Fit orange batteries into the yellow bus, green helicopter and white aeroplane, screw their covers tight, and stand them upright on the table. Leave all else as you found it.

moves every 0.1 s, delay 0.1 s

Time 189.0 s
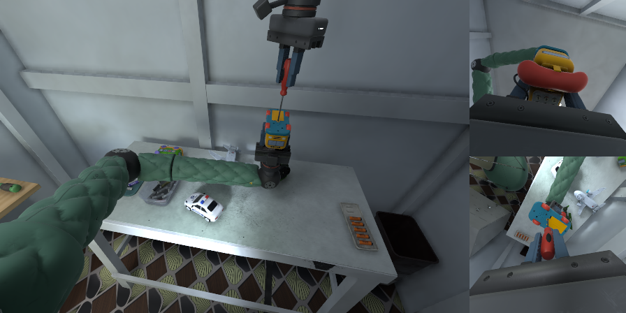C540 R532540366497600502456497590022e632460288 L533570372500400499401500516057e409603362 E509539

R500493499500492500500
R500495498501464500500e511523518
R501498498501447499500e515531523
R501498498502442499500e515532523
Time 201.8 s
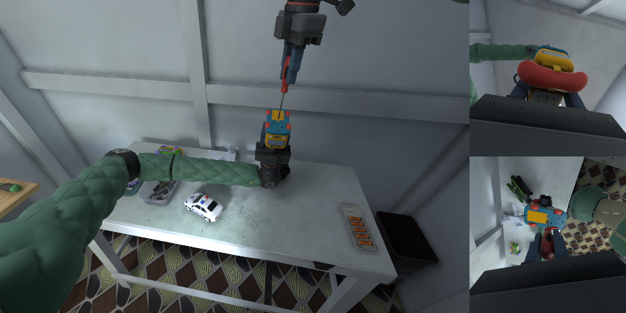C540 R534538367497600502544503410022e647504312 L533570372500400500401500516057e409603362 E509539

R498499499502444499500
R498498499502445499500e496522514
R498498500502445499500
R498498499502444499500e496522513
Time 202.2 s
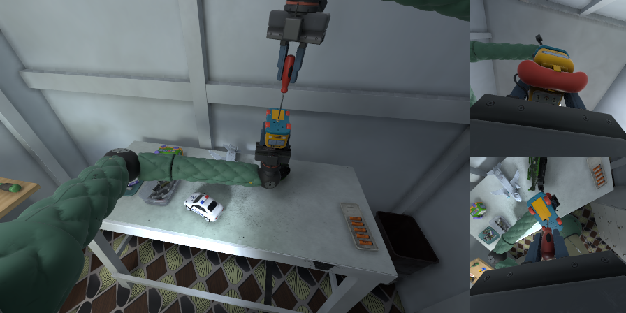C540 R533538367497600502596504473022e646512317 L533570372500400500401500516057e409603362 E509539

R498499498502445499500
R498499498502446499500e496520511
R498499499501463499500e497511507
R498498499500480500500e498501502
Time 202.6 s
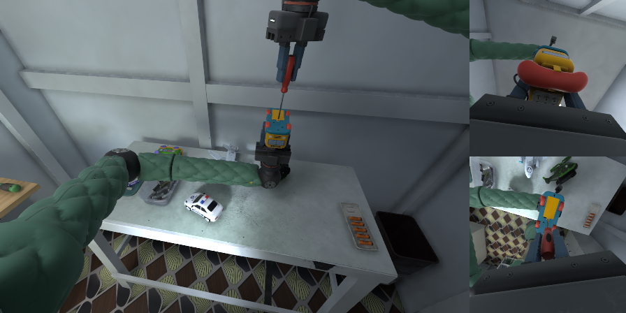C540 R533538367497600502590502543022e645518320 L533570372500400500401500516057e409603362 E509539

R499498498500492500500
R499498498
hold
hold
R499503499500503500500
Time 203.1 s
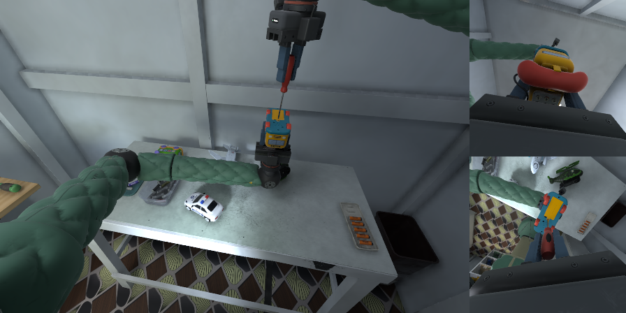C540 R533538367497600501587502550022e646516319 L533570372500400500401500516057e409603362 E509539

R499507498500509500500
R500505498500527500500e502498498
R501502499499546501500e502489494
R501501498498554501500
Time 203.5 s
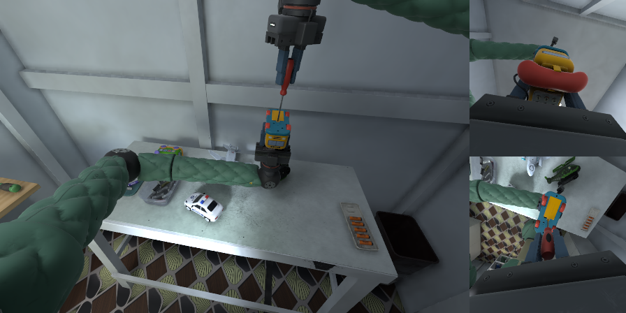C540 R533540367497600502597503523022e647514317 L533571372500400499401500516057e409604362 E509539

R500501498498556501500e500487494
R500501499498557500500
R500501498498556500500e499485494
R500501498498556501500
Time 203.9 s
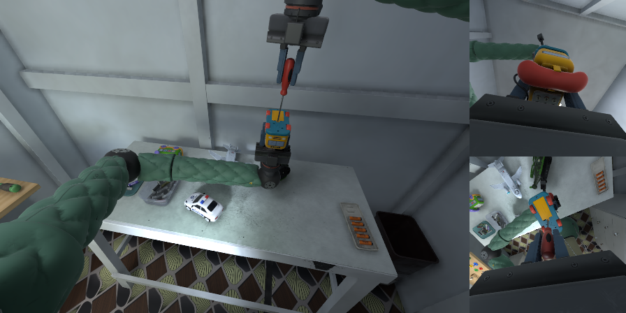C540 R533540367496600502583504444022e647506313 L533571372500400499401500516057e409604362 E509539

R500501497498556501500e498485493
R500501497498557501500
R499501497498558500500e496482493
R499501497498558500500
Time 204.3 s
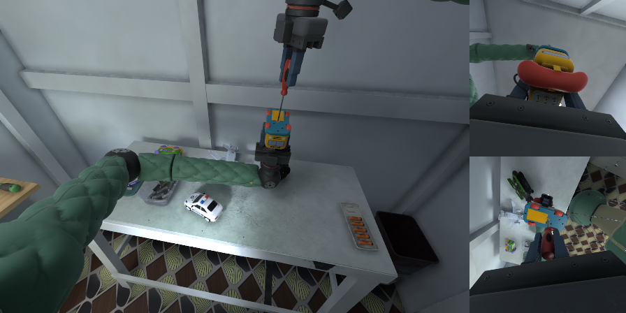C540 R534539366496600502514503401022e647497308 L533570372500400499401500516057e409603362 E509539

R498501497498558501500e495482493
R498502497498559501500
R498501497498558501500e492480493
R498501497498559501500
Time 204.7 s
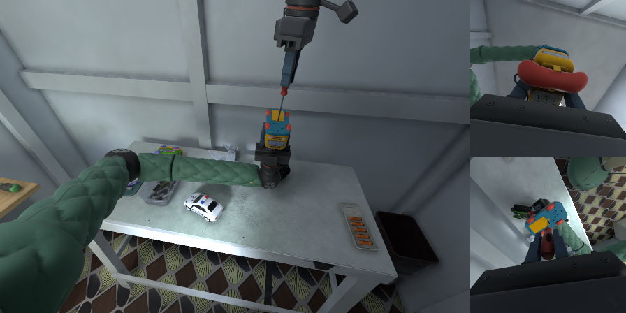C540 R534540366497600502433499426022e645488303 L533571372500400499401500516057e409604362 E509539

R498501498498559501500e490479492
R497502498498560501500
R497501498498559501500e487478492
R497501499498560501500e485476491
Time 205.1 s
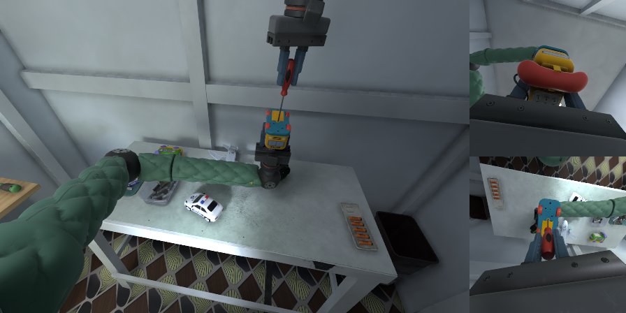C540 R533540366497600502400497503022e641477297 L533571372500400499401500516057e409604362 E509539

R497501499498560501500
R498501499498559501500e482476491
R498501499499558501500
R499499499499546501500e483480493
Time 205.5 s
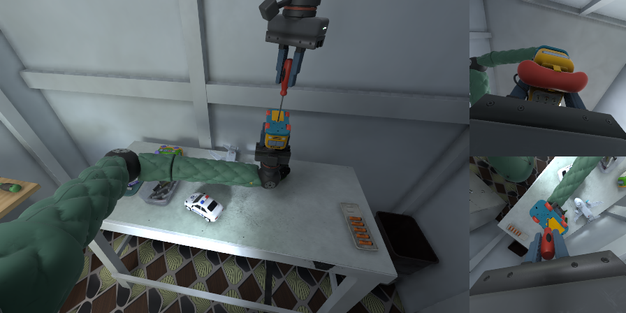C540 R533540366497600501439497579022e635465290 L533571372500400499401500516057e409604362 E509539

R499495499500523500500
R500494499501494500500
R500496498501465499500e510522517
R501498498501447499500e515531522
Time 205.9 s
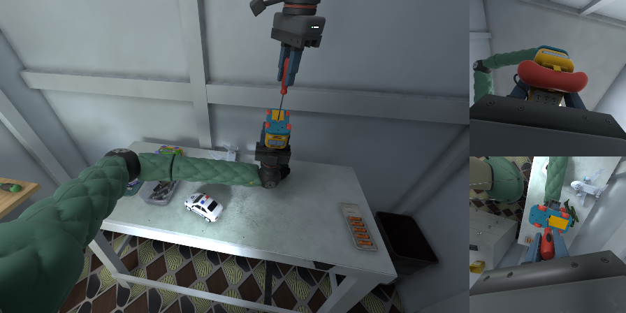C540 R533538366497600502452496588022e635465290 L533570372500400500401500516057e410604362 E509539

R502499498502443499500
R501498498502441499500e514532522
R501498497502441499500
R499498497502442498500e508529521
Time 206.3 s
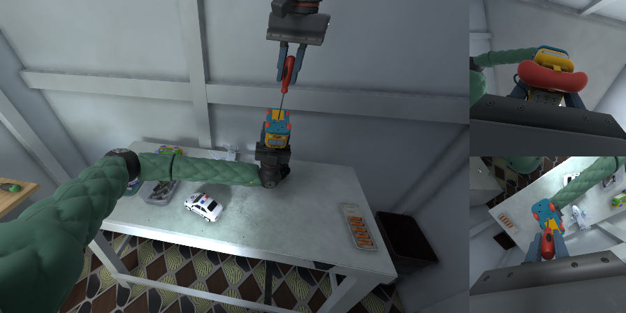C540 R533538366496600502402496521022e642477297 L533570372500400500401500516057e409603362 E509539

R500499499502442498500e506528520
R500499500502441498500
R500499500502441499500e505530519
R500499500502441499500e503526517
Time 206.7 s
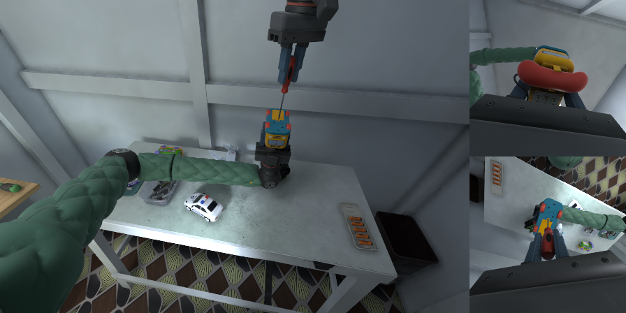C540 R534538366497600502421499439022e646488303 L533570372500400500401500516057e409604362 E509539

R500499500502441499500
R499499499502442498500e501527518
R499499500502444498500
R498498500502444498500e499524516
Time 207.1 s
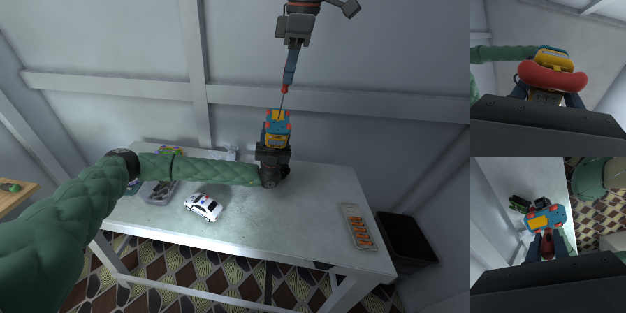C540 R534538366497600502496502400022e647498309 L533570372500400500401500516057e409603362 E509539

R498499500502445499500e498522515
R498498500502445499500
R499499500502444499500e498524515
R498499499502444498500
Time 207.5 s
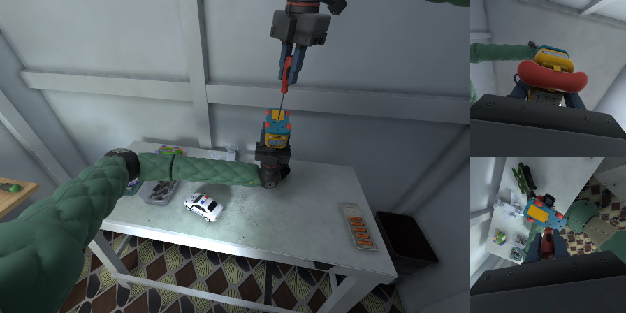C540 R534538367497600502571504429022e647507313 L533570372500400500401500516057e409603362 E509539

R497498499502444498500e496522514
R497499499501445499500e496521513
R497498499501444499500
R498498498502448499500e496521512
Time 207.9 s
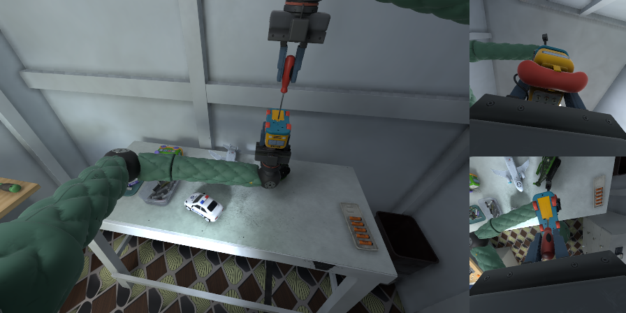C540 R533538367497600502600503505022e646514318 L533570372500400500401500516057e409603362 E509539

R499499498502463499500
R499499498501482500500
R499498498500493500500
R499498499
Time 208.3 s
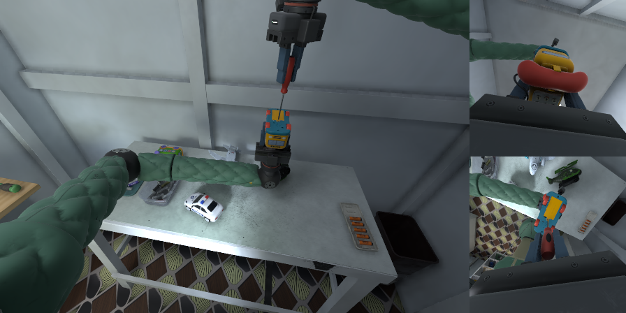C540 R533538367496600502587502549022e646518320 L533570372500400500401500516057e409603362 E509539

hold
hold
hold
R499503498500503500500
R499506498500510500500
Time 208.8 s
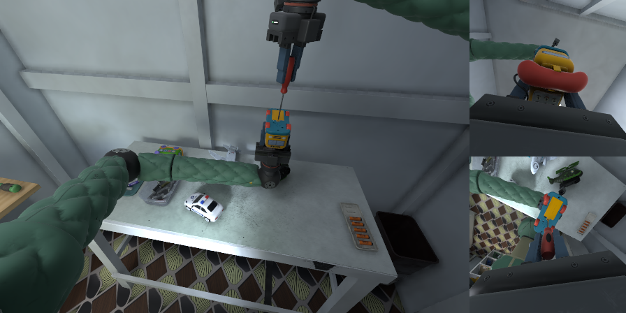C540 R533538367497600502587502549022e646518320 L533570372500400500401500516057e409603362 E509539

R500505499500528501500e500497498
R500502499499545501500e502490494
R500501499499554501500
R500501499499557501500e501487494
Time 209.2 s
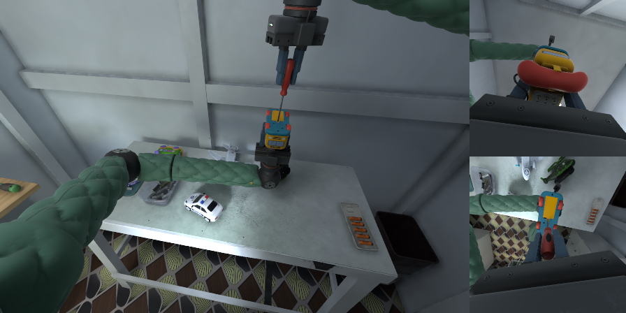C540 R533540367496600502600503503022e647513317 L533571372500400499401500516057e409604362 E509539

R500501499498557501500
R501501498498556501500e500486493
R500502498499557501500
R500501498499557501500e499484493
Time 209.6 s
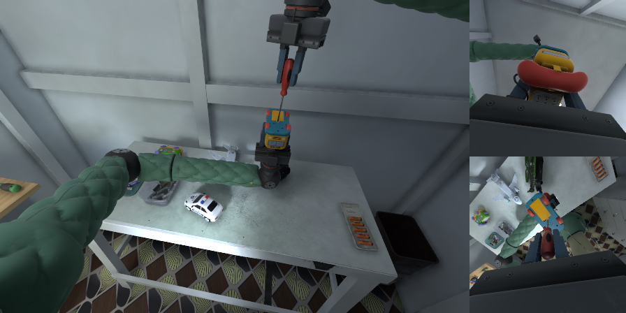C540 R534540367496600502569504427022e648505312 L533571372500400499401500516057e409604362 E509539

R500501498498556501500
R499501497498556501500e497484493
R499502497498556500500
R499501497498556501500e495482493
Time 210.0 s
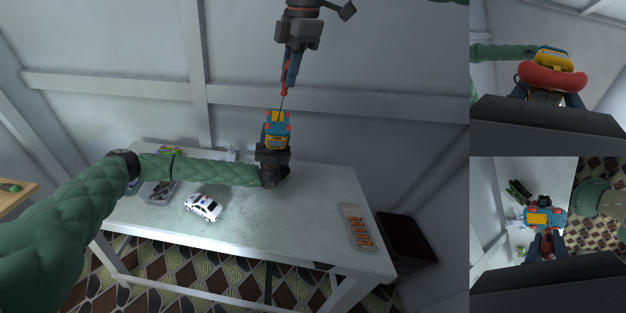C540 R534540366496600502492502400022e647497308 L533571372500400499401500516057e409604362 E509539

R499501498498556501500
R498501497498558501500e493481493
R498502497498560501500
R498501498498559501500e490480493
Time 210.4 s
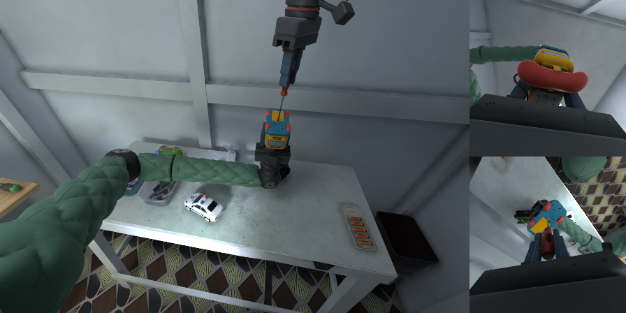C540 R533540366496600503420499440022e645487302 L533571372500400499401500516057e409604362 E509539

R498501498498559501500
R497501498498558501500e487478493
R497502499498560501500
R497501499498560501500e484476492
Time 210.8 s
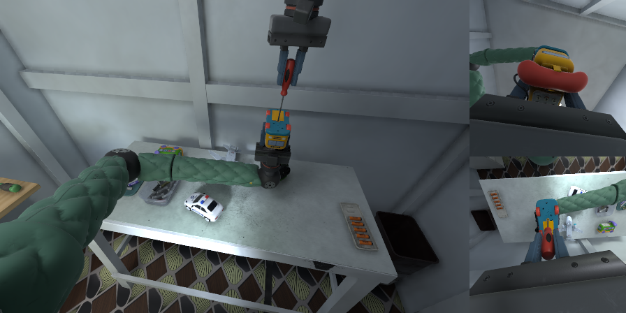C540 R533540366497600503403496522022e641476297 L533571372500400499401500516057e409603362 E509539

R498501499498561502500e483475490
R498500499498559502500
R499498499498548501500e484481494
R499495499499524500500
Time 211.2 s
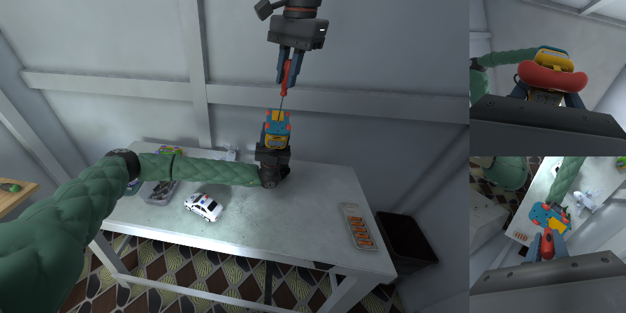C540 R533540366496600502454496589022e635465290 L533570372500400499401500516057e409603362 E509539

R499493499500497500500
R500495498501467499500e508520515
R502498498502449499500e513528520
R501499498502443499500
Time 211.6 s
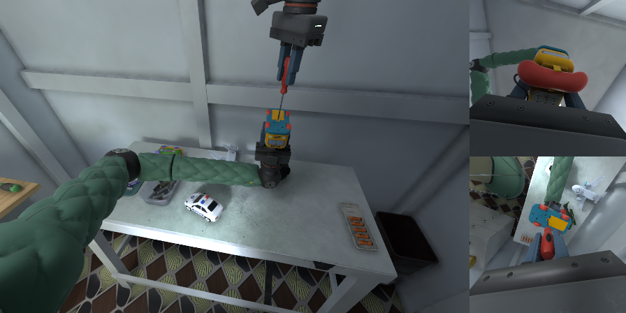C540 R533538366497600502437496578022e638470293 L533570372500400500401500516057e410603362 E509539

R501498498502442499500e512531522
R501499498502441498500
R500498498502441498500e507529520
R500499498502441498500
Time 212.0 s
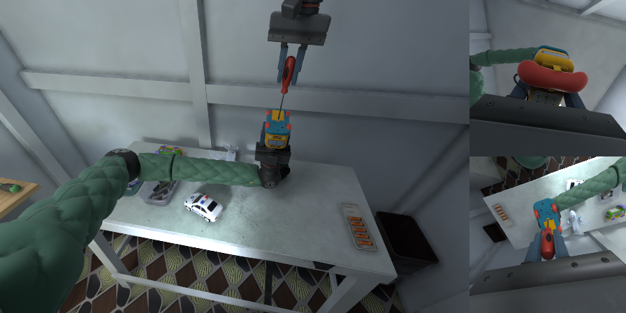C540 R533538366497600503400496503022e643481299 L533570372500400500401500516057e409604362 E509539

R500498499502441498500e505529519
R500499500502442499500e503527518
R499499500501442499500
R500499500502442498500e502527518
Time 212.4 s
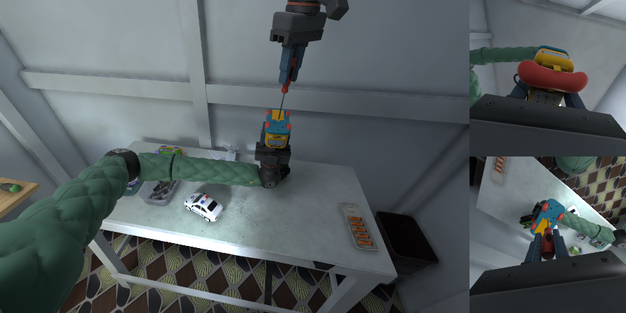C540 R534538366496600502434499425022e646492305 L533570372500400500401500516057e409603362 E509539

R500499500502442498500
R499498499502443498500e500523515
R498499500502445499500
R498498500502443499500e499524515
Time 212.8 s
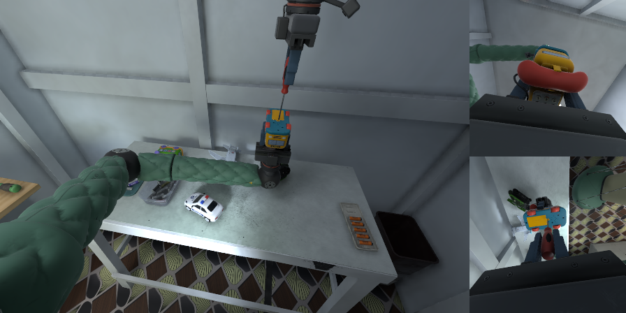C540 R534538366497600502513503401022e647501310 L533570372500400500401500516057e409603362 E509539

R498499500502443498500
R498498500502444498500e497522514
R498499500502444499500
R497498499502445499500e497522513
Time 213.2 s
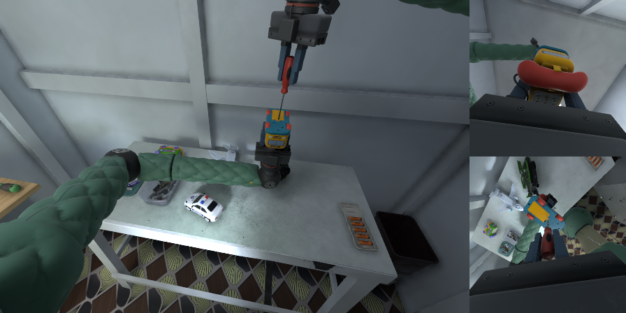C540 R534538367497600502583504444022e647510315 L533570372500400500401500516057e409603362 E509539

R497499499502445499500
R498499498502445498500e496520512
R498499498502446498500
R498498498501461499500
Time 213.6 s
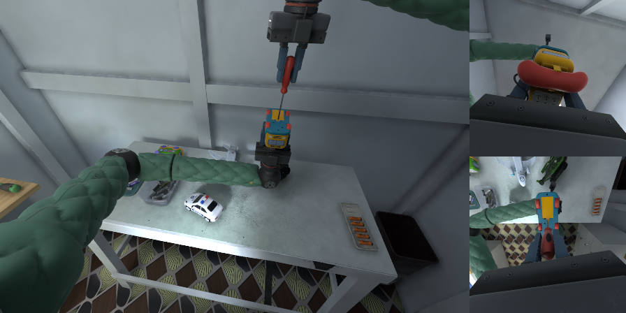C540 R533538367497600503597502523022e646517319 L533570372500400500401500516057e409603362 E509539

R498499499500480500500e498510505
R499498499500492500500
hold
hold
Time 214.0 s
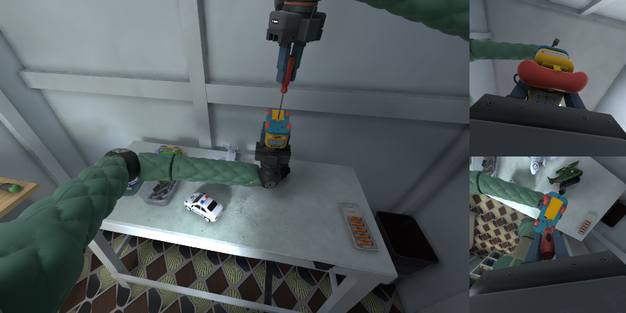C540 R533538367497600502587502549022e646518320 L533570372500400500401500516057e409603362 E509539

hold
R499504499501503500500
R499508499501506500500
R499506499500508500500
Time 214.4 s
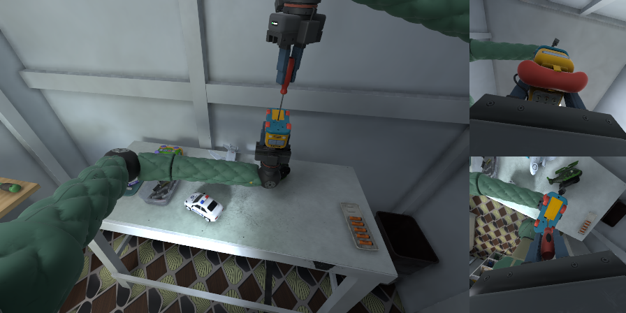C540 R533539367497600503589502546022e646519320 L533570372500400500401500516057e409603362 E509539

R499503499499511500500
R499502499500517500500
R499502499500520500500
R500502499500519500500e501498499
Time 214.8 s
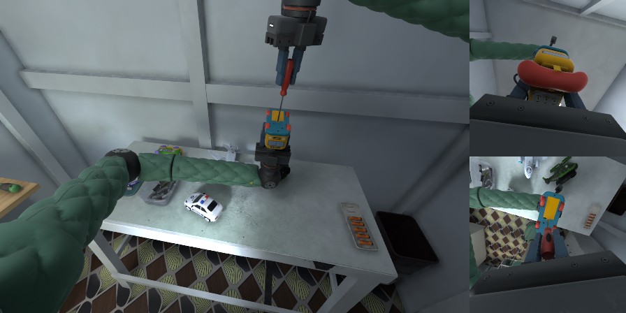C540 R533540367497600503597502525022e646518319 L533571372500400499401500516057e409604362 E509539

R500502499500516500500
R499499499500499500500 L499499499500500500500
L499499499
R499499499
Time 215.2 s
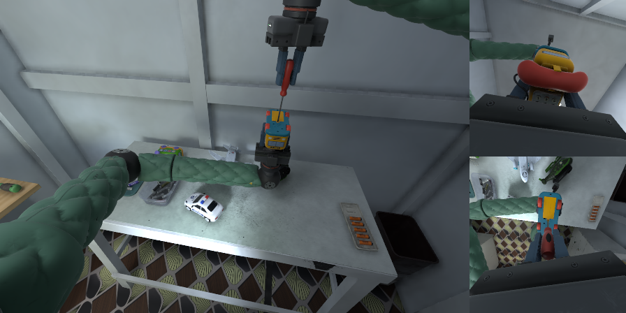C540 R533540367497600502598503519022e646517319 L533571372500400499401500516057e409604362 E509539

hold
hold
R500502497500502500500
R501505497500507500500
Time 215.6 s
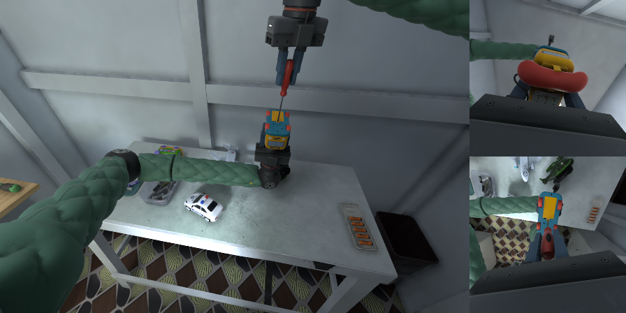C540 R533540367497600503598503518022e647517319 L533571372500400499401500516057e409604362 E509539

R501505498500524500500
R501503499499541500500e500493497
R500502499498549500500
R500501498498551501500e499488495
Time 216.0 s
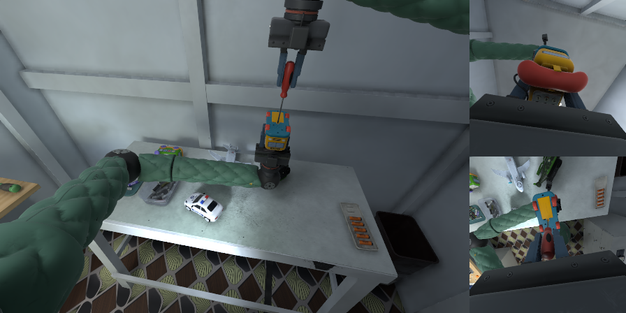C540 R533541367497600503595504468022e648514316 L533572372500400499401500516057e409604362 E509539

R500502498498551501500
R500502498498550501500e499487495
R500502498498550501500
R500502497498552501500e498487495
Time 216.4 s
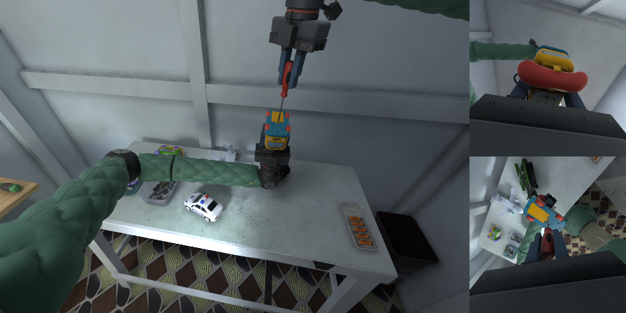C540 R534541366496600503547504412022e648506312 L533572372500400499401500516057e409604362 E509539

R500503497498551501500
R500502498498552501500e497486495
R499502498498551501500
R499502497498552500500e495485496
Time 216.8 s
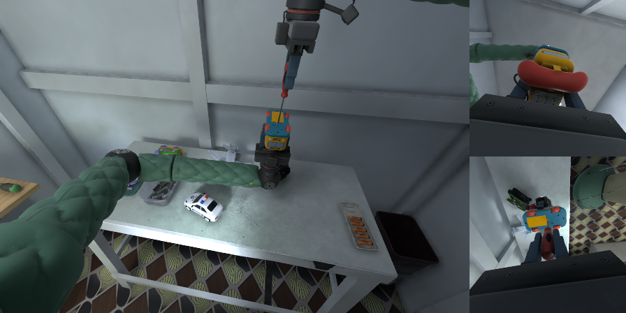C540 R534541366496600503473502404022e648499308 L533572372500400499401500516057e409604362 E509539

R498502497498551500500
R498502498498551501500e494485495
R498503498498552501500
R498502498499550501500e493485495
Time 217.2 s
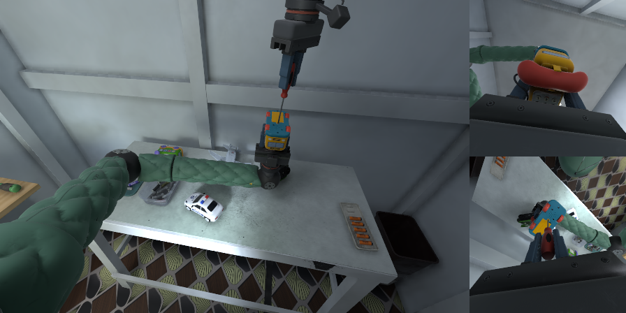C540 R534541365497600503414499449022e646490304 L533572372500400499401500516057e409604362 E509539

R498502498499550501500
R498502499498551501500e491483495
R498502499498552501500
R498502499499551501500e489482495
